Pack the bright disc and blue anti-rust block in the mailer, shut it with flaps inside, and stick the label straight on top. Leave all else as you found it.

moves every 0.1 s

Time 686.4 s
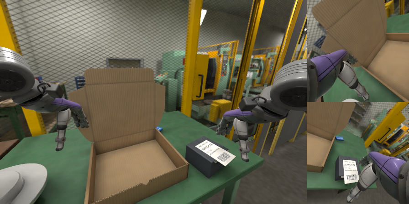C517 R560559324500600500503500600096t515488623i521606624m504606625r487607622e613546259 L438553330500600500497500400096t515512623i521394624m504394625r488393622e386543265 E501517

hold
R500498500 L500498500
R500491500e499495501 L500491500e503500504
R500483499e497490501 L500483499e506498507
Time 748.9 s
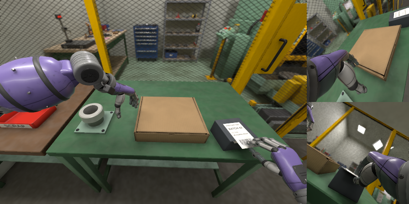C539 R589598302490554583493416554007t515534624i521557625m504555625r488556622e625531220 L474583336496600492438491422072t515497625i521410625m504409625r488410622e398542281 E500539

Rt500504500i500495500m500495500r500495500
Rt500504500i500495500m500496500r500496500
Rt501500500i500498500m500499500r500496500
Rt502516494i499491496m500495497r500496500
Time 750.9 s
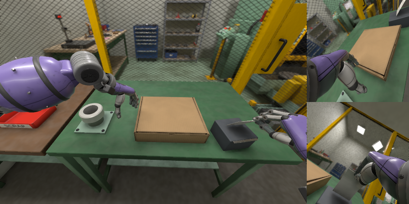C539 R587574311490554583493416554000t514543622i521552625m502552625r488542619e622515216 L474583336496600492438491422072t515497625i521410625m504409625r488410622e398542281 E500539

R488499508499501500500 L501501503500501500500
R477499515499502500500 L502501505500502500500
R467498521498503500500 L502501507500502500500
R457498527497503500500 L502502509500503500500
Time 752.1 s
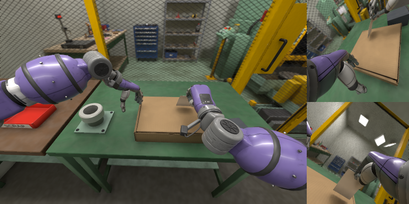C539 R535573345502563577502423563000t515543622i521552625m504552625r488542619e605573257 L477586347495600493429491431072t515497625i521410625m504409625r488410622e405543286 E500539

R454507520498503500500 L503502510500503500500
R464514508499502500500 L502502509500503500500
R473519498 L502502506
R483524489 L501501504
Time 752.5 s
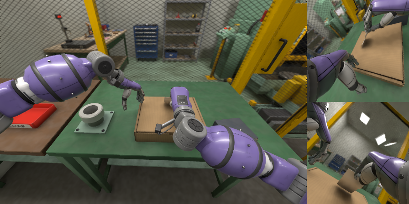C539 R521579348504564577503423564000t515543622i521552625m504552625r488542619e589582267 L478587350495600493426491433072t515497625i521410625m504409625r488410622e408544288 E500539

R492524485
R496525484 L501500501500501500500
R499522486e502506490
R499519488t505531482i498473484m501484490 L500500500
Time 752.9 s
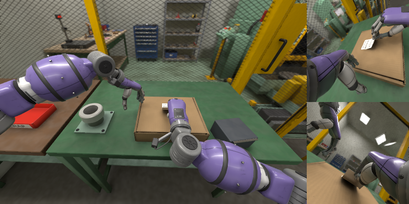C539 R520588342504564577503423564000t515543622i521552625m504552625r488542619e588586263 L478587351495600493426491434072t515497625i521410625m504409625r488410622e409544289 E500539

R500515491
R500511494
R500508495499500500500
Rr501498499
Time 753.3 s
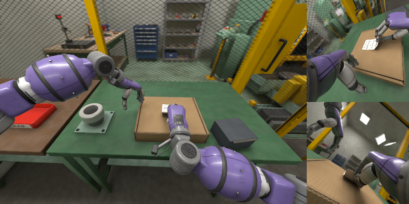C539 R520592340504564577503423564000t515543622i521552625m504552625r488544620e588588261 L478587351495600493426491434072t515497625i521410625m504409625r488410622e409544289 E500539

R501503500
Rr501496498
hold
hold
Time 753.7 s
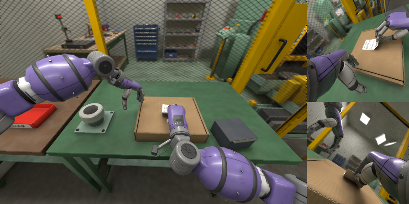C539 R520592339504564577503423564000t515543622i521552625m504552625r488544620e588588261 L478587351495600493426491434072t515497625i521410625m504409625r488410622e409544289 E500539

R501503501499499500500 L508501501
R500503501499498500500 L517502502
R500503501500498500500t505531483r501495497 L532505502
R500502501500498500500 L543506503
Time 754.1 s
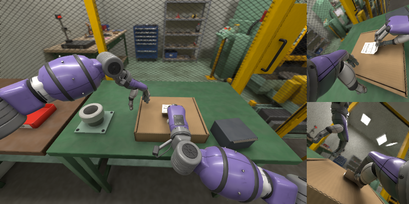C539 R519592340502564577501423564000t515543622i521552625m504551625r488543620e589588261 L487588351495600492426491434072t515497625i521410625m504409625r488410622e413545291 E500539

L550508503e535500517
L550509503
R500502501 L544510502
L535512501
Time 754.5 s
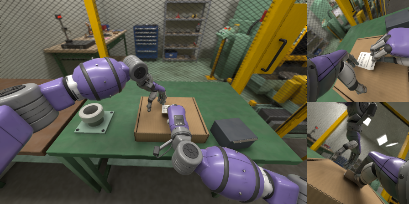C539 R519592340502564577501423564000t515543622i521552625m504551624r488543619e590587260 L506592352494600492426491434072t515497625i521410625m504409625r488410622e428545297 E500539

L524512501
L515512500
L507511500
L503510500
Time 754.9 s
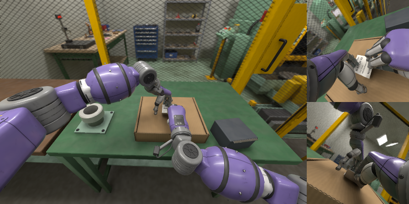C539 R519592340502564577501423564000t515543622i521552625m504551624r488543619e590587260 L512596352495600493426491434072t515497625i521410625m504410625r488410622e434548299 E500539

L500507500
L499507500
Rt505531483m501485491r502495497
Li500499500m501498501
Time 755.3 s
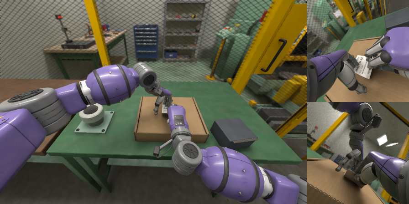C539 R519593340502564577501423564000t515543622i521552625m504551624r488543619e590587261 L512597352496600494426493434071t515497625i521411625m504411625r488410622e434549299 E500539

hold
hold
R500501501
Li500498500m500497501
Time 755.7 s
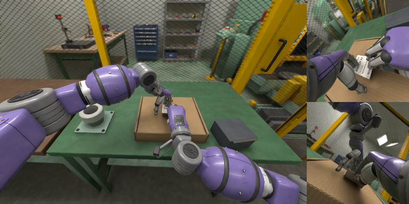C539 R519592340502564577501423564000t515543622i521552625m503551624r489543619e590587261 L512597352496600494426493434071t515497625i521411625m504411625r488410622e434549298 E500539

R500501501500500500500
Lm500496501
Rt505531483r501494496
hold
Li499497500m501496501
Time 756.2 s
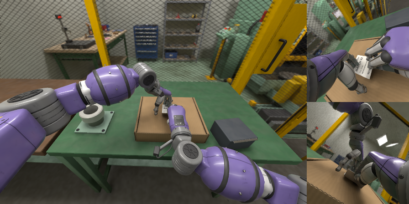C539 R519592340502564577500423564000t515543622i521552625m503551624r488542619e590587261 L512597352496600494426493434071t515497625i521411626m504411625r488410622e434549298 E500539

Lm501495501
Rt503522489i499481490m501490494r502496498
Rt501506498i500495498m501497499r501499499
Rt500499500i501501500m500501500r500501500
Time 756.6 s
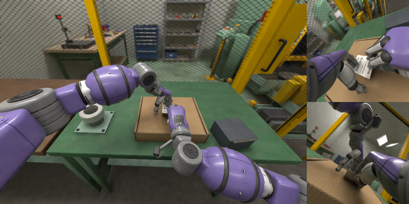C539 R519592340502564577500423564000t515542622i521553625m503551625r488543619e590587261 L512597352496600494426493434072t515497625i521409626m504410625r488410622e434549298 E500539

Rt500498500i501502500m501502500r499501500 Li500498499m500495501
Rt500497500i500502500m500502500r499502500
Rt500497500i500502500m500502500r499502500
Rt500493501i500506500m500507500r499508500
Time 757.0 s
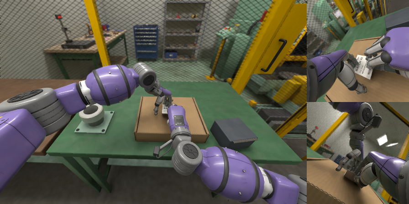C539 R519593340502564577500423564001t515539622i521555625m503554625r487545619e590587261 L512597352496600494426493434073t515497625i521408625m504411625r488410622e434549298 E500539

Rt500491501i500506500m501507500r499513501 Li500501501m500494502
Rt500491502 Li500502501
Rt500492501r501510502
R500500500t500495501i500501500 Li500502500
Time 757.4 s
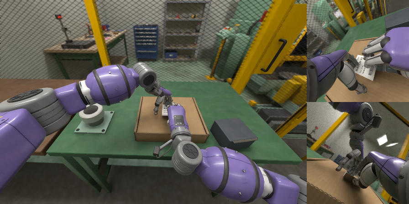C539 R519593340502564577501423564017t515529624i521561625m504561625r486559621e590587261 L512596352496600494426493434072t515497625i521409626m504411625r488410622e434549299 E500539

R501500498r501504501 Lm500493501
R501501495
R501500489t500501500m500501500
R503497484499500501500t500503500 L499504499
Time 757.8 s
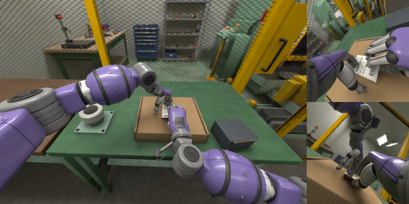C539 R520593337502564577501423564020t517527625i521561625m504561625r487562621e590588259 L513596352496600494425493434072t515497625i521410625m505411625r488410622e434549298 E500539

R509492481t499503500 L499497498m499492501
R519488482500501500500t498503499 L499491493
R535485488500502499500t497503499 L500494479499499501500
R545485497499502499500 L500503470m500504499
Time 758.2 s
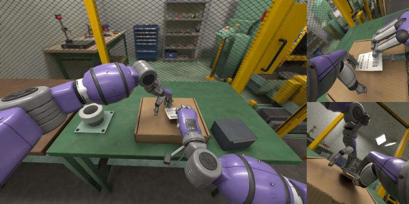C539 R530588332503564577502423564016t515531624i521561625m504562625r487562621e597584254 L512594347495600493426492433075t515497625i521410625m504404626r488410622e432548298 E500539

R551485504 L500512478m500506499
R552486509499500499500 L500512492
R554488512499499498500 L500508499
R552489513499499498500 Lm501502501
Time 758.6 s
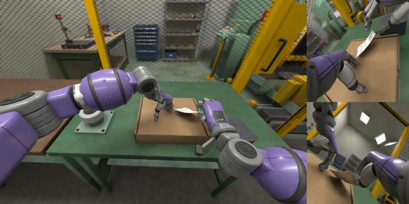C539 R551583335504565576500424565015t515531624i521561625m504562625r487562621e613568245 L512597343495600494426493433073t515497625i521410625m503409624r488410622e429550297 E500539

R551489513499499498500
R552488513499498498500 L499504499
R552489513499498498500 L499496498
R549490512499498498500 L499490493
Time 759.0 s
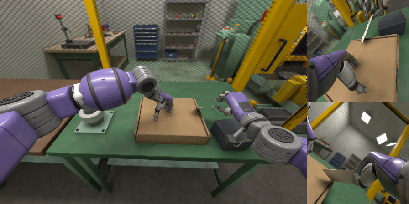C539 R573578340504567575496426567015t515531624i521561625m504562625r487562621e622550235 L512596343495600493426492433072t515497625i521410625m504410626r488410622e429549297 E500539

R539491509 L499494479
R528494506 L499503468e486500495
R514498503500500499500 L499510476
L500511491m500499500
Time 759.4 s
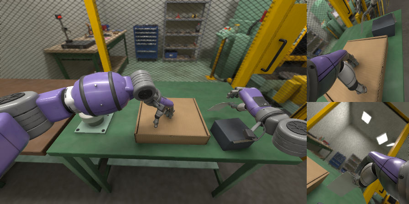C539 R583576342504567574494426567015t515531624i521561625m504562625r487562621e624543230 L511597333495600494426492433072t515497625i521410625m504410625r488410622e425549296 E500539

L500509499
hold
hold
hold
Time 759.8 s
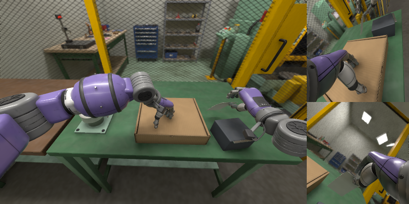C539 R583576342504567574494426567015t515531624i521561625m504562625r487562621e624543230 L512597334496600494426493433072t515497625i521410625m504411625r488410622e425550295 E500539

R500500500 Lm500497501
R500500501
hold
Lm500496501
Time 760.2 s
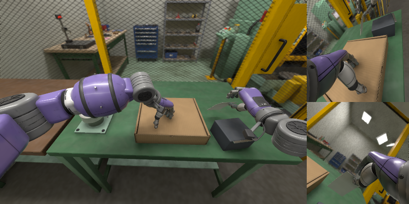C539 R583576342504567574494426567015t515531624i521561625m504562625r487562621e624543230 L512597334496600494426493433072t515497625i521410625m504411625r488410622e425550295 E500539

Li501500500
hold
Lm500496502
Lm500495502
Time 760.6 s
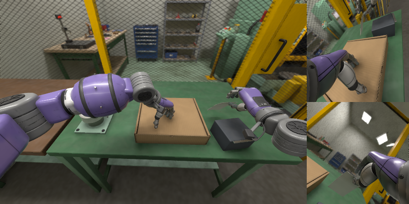C539 R583576342504567574494426567015t515531624i521561625m504562625r487562621e624543230 L512597334496600494426493433072t515497625i522410625m504411625r488410622e425550295 E500539

hold
R500501501
Rt500497500i500503500m500503500r500503500 L500505500t500502500i499497500m500492501r500497500
R501500501t500491500i500509500m500509500r500509500 L500502500t500508500i499492500m501484501r500491500
